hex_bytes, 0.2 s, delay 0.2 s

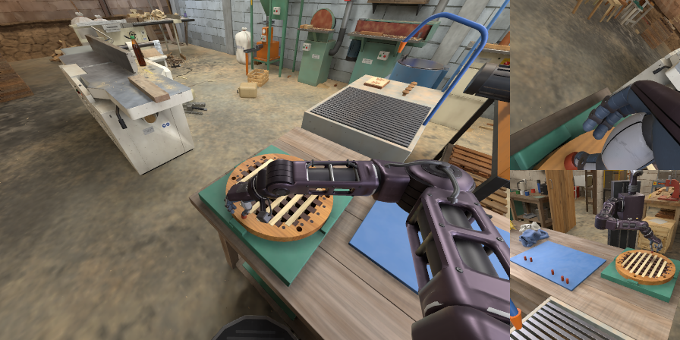R -48 449 291, -5 100 3, -93 -6 37, 21, tips 12 23 104, 20 56 106, 5 57 105, -8 34 55, -17 33 50. Base. Camera 537, 0 70 72, 100 0 0

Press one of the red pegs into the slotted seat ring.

7F780D7BC800800800BAE800800800800800800800800800800800800800800800800800800
